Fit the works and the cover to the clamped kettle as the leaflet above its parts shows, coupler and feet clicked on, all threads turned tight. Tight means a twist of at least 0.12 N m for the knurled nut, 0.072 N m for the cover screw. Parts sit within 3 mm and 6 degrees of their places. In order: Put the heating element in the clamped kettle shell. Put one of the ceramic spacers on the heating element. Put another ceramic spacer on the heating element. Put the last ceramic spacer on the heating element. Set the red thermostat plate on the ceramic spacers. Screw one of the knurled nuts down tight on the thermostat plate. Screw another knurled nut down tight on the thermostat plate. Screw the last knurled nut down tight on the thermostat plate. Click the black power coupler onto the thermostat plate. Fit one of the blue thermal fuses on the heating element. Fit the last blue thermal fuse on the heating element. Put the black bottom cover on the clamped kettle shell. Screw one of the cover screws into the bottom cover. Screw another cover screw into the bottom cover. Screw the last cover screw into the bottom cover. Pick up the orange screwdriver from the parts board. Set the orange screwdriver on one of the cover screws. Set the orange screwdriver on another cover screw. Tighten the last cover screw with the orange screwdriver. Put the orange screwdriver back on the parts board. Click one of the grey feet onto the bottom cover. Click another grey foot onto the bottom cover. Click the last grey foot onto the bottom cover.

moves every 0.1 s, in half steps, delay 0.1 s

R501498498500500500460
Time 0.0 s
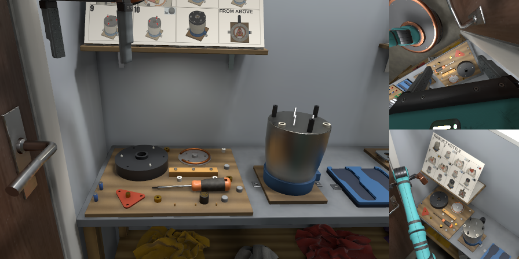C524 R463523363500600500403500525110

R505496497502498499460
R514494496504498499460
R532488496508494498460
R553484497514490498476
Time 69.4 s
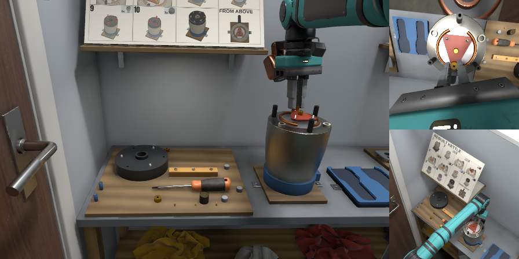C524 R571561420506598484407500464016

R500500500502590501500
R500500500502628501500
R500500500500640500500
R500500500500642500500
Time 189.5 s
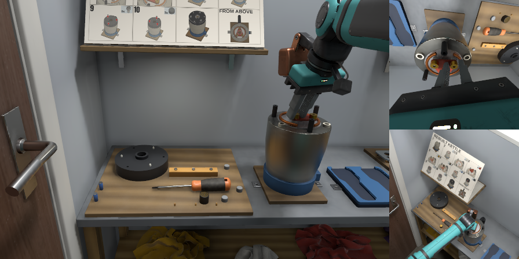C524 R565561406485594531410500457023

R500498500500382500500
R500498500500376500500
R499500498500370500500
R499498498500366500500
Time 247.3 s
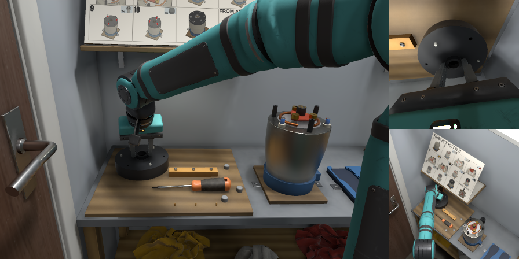C524 R468601428492594533403500477036

R511432461502516498500
R522428445504524499500
R542434429504534499500
R556436416506540501500
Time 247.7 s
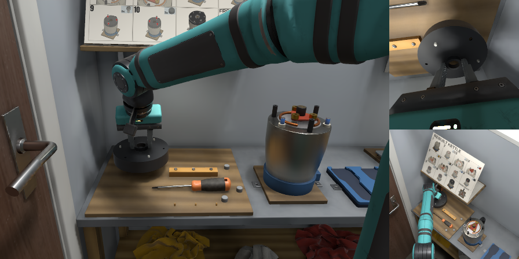C524 R469592423495594535401500485036

R569440413506544501500
R576438417504546500500
R581436428502548500500
R583432439500548500500
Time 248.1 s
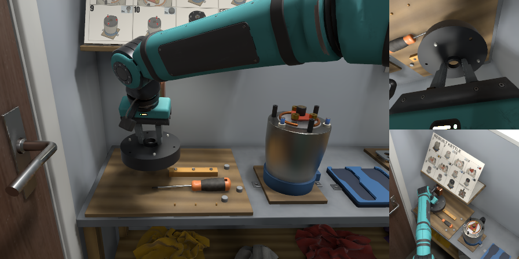C524 R479582410503592538400500509036

R587428450498548500500
R591424458496548501500
R596426471496548501500
R600428481494550502500
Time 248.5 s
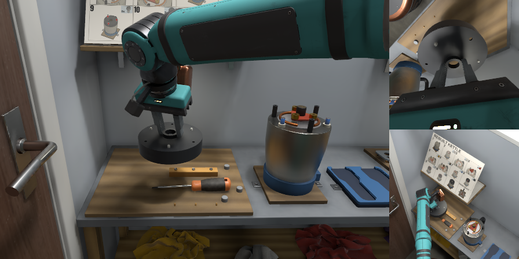C524 R493570401513593535407499536036

R606432491496550502500
R613434497496550500500
R620438501497548499500
R628442506497546500500
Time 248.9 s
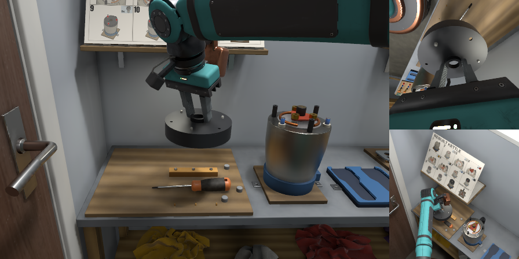C524 R510559399520594528420499561036

R631446510500546500500
R634448515501544499500
R636450518501542498500
R636454524501540498500
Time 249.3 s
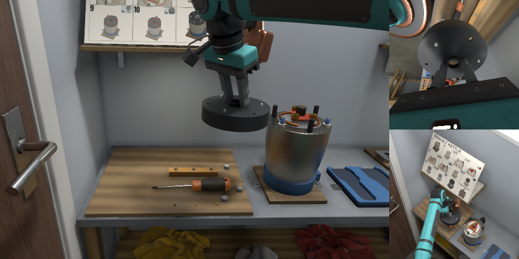C524 R531550400526594521439499579036

R634460528501540498500
R632464532501538498500
R621472536499534497500
R610482539499530497500
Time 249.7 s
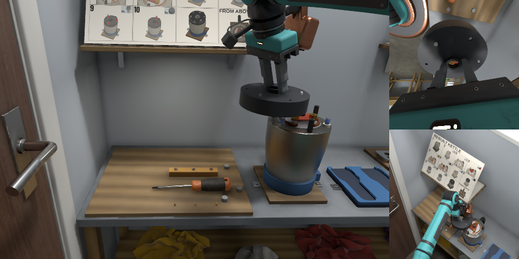C524 R554543404530594515459499591036

R586498538499526497500
R567512534499522497500
R539520522
R519522513
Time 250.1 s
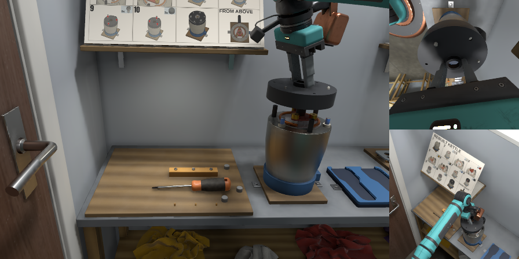C524 R569542410533594509474500597036

R505516503500502500500
hold
hold
hold
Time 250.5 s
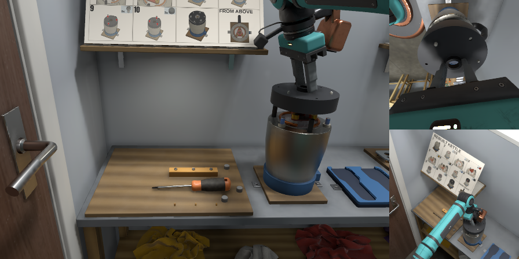C524 R572546412533594508477500597036

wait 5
R499502498
R500506498500500498500
R500508498
R500508498
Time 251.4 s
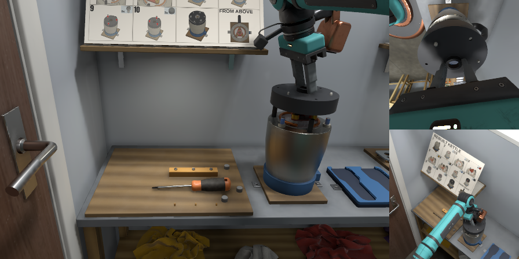C524 R572546412533594508477500597036

R500510498
R499514498
R500516498
R499518498
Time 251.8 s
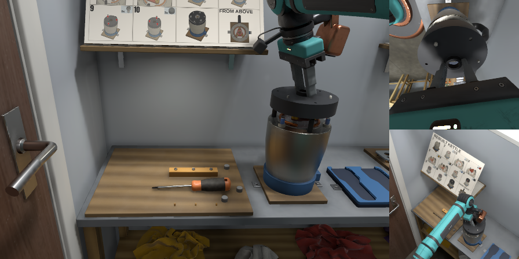C524 R572548412534594508477500597036

R500520498
R499522498
R500524498
R500524498
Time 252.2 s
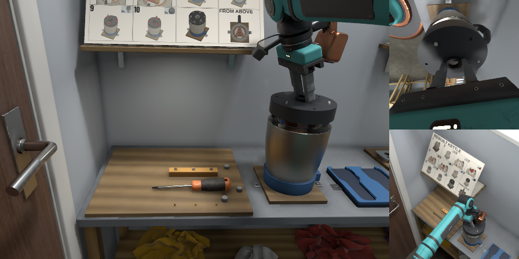C524 R572552412534594508477500597036

R500522498
R500518498
R499512498
hold
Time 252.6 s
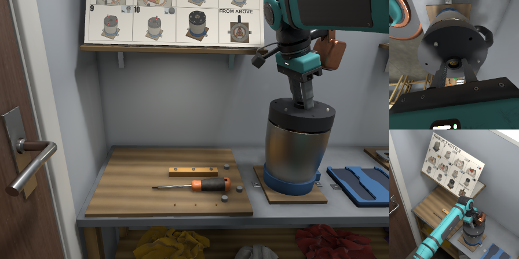C524 R572556412534594508477500597036

hold
hold
R500500500500500500510
R500500498500500500508
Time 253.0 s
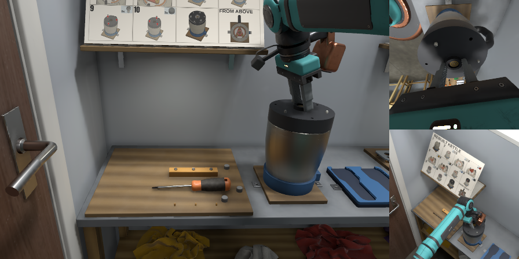C524 R572557412534594508477500597036

hold
R500498498
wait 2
R500490498
R499480496
